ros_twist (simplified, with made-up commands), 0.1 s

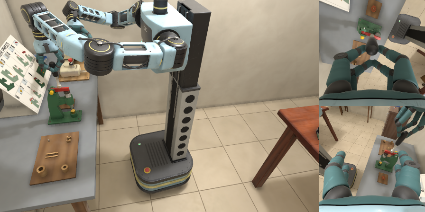R 421 -142 1102, -7 89 -46, 98 16 15, 112, tips 19 -66 131, 19 66 131, -19 66 131, -19 -66 131. L 530 48 1092, 0 0 -100, -98 -21 0, 19, tips 18 18 130, 19 -18 131, -19 -4 126, -19 6 126. Base. Camera 352 908 1574, -25 -71 -66, -95 30 4

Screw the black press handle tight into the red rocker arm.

right_twist: {linear: {x: 0.000, y: 0.000, z: 0.000}, angular: {x: 0.00, y: 0.00, z: 0.00}}
right_gripper: {position: 0.112}
right_thumb: {thumb_x: 0.000, thumb_y: 0.000, thumb_z: 0.000}
right_index: {index_x: 0.000, index_y: 0.000, index_z: 0.000}
right_middle: {middle_x: 0.000, middle_y: 0.000, middle_z: 0.000}
right_ring: {ring_x: 0.000, ring_y: 0.000, ring_z: 0.000}
left_twist: {linear: {x: 0.008, y: 0.001, z: 0.000}, angular: {x: 0.00, y: 0.00, z: -0.35}}
left_gripper: {position: 0.004}
left_thumb: {thumb_x: 0.000, thumb_y: 0.000, thumb_z: 0.000}
left_index: {index_x: 0.000, index_y: 0.000, index_z: 0.000}
left_middle: {middle_x: 0.000, middle_y: 0.000, middle_z: 0.000}
left_ring: {ring_x: 0.000, ring_y: 0.000, ring_z: 0.000}
cmd_vel: {linear: {x: 0.000, y: 0.000}, angular: {z: 0.00}}
